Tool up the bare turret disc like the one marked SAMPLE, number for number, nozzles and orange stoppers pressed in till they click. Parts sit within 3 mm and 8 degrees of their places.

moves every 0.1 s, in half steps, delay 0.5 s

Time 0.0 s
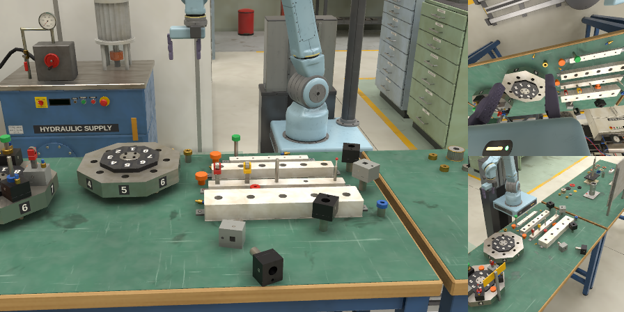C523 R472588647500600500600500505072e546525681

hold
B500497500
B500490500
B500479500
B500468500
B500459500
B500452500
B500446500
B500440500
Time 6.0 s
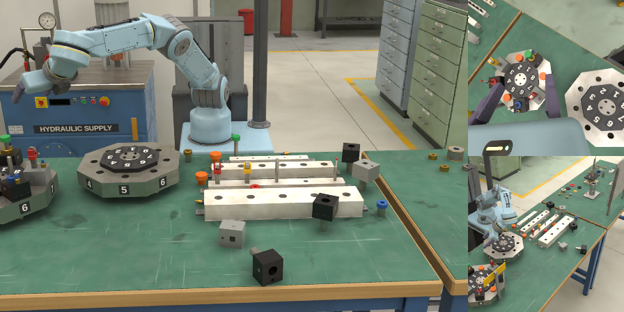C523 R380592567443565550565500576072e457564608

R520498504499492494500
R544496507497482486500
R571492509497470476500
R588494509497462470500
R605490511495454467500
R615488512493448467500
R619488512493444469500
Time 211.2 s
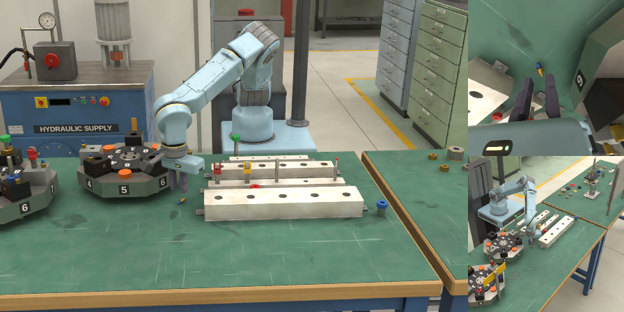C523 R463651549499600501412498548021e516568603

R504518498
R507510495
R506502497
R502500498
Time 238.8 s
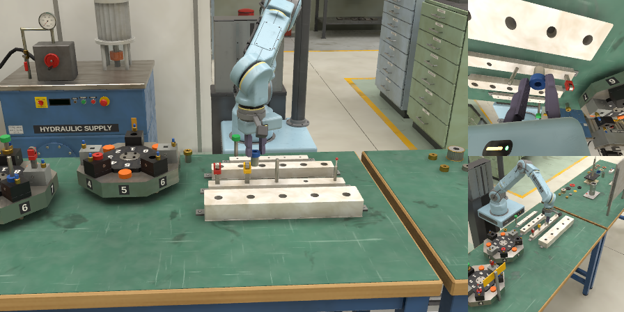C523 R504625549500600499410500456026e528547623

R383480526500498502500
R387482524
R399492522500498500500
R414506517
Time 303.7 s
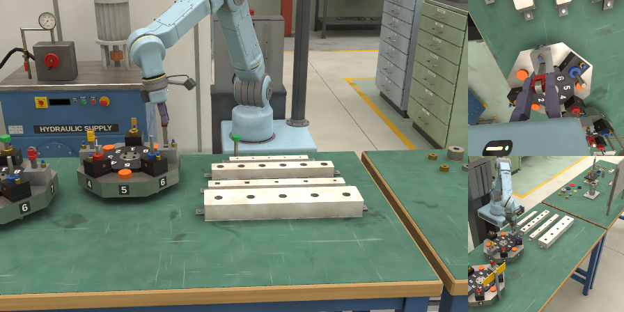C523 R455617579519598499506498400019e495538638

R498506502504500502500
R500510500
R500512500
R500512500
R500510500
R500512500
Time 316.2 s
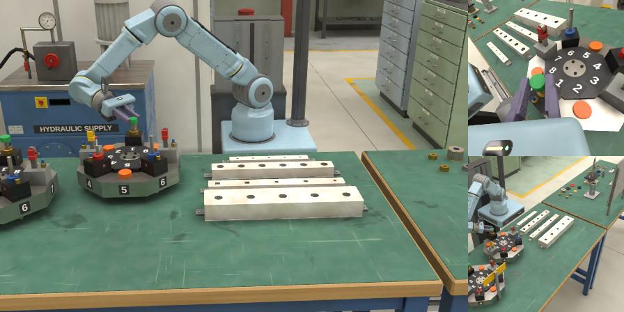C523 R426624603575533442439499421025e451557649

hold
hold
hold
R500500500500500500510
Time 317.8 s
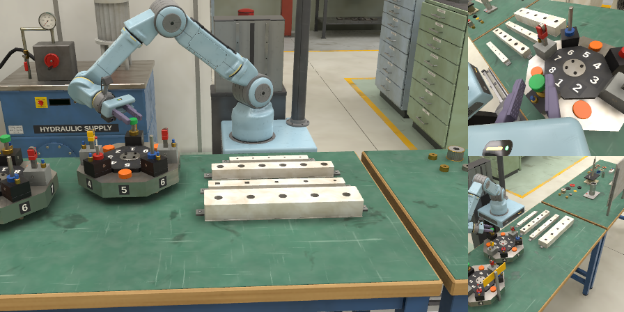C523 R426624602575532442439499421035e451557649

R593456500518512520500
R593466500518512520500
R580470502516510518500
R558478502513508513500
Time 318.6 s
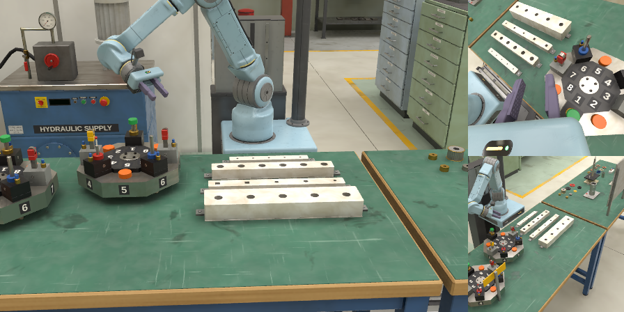C523 R447605602562553442432499426035e479536652

hold
R500500500
hold
hold
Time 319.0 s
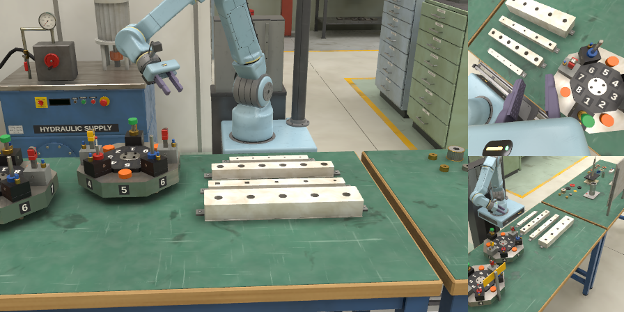C523 R456602602556561444430499429035e492530658

hold
hold
hold
hold
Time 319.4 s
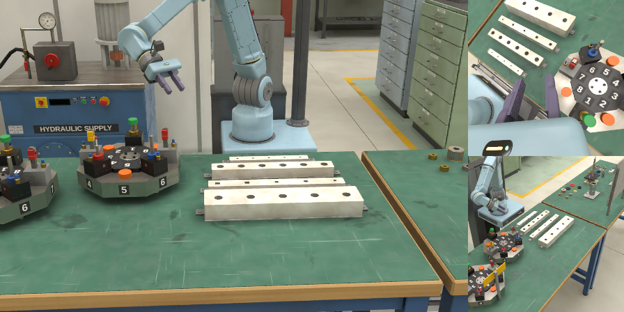C523 R457602602555562444429499429035e494529659

hold
hold
hold
hold
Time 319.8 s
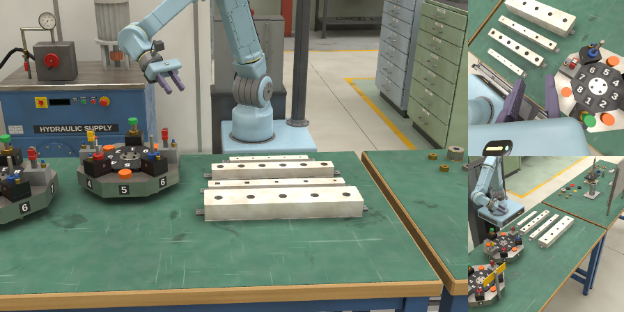C523 R457602602555561444429499429035e494529659

done
